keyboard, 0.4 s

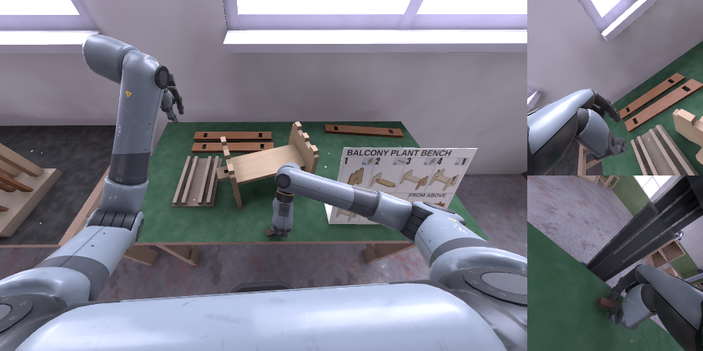R 62 645 227, -15 99 -2, -9 -3 -100, 1, tips 15 35 123, 25 60 124, 6 44 68, -13 40 60. L -280 339 489, 0 100 0, 7 0 -100, 16, tips 17 -23 123, 26 -69 125, 6 -44 75, -13 -40 67. Base. Camera 1442, 0 81 59, 100 0 0

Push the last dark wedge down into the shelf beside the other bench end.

R> a3 r36 w4 e1 j1 x1 thumb 0 -5 2 index 0 4 2 middle 0 0 -3 ring 0 1 -1 L> d26 r20 k4 q5 l6 z3 thumb 0 2 0 index 0 -2 0
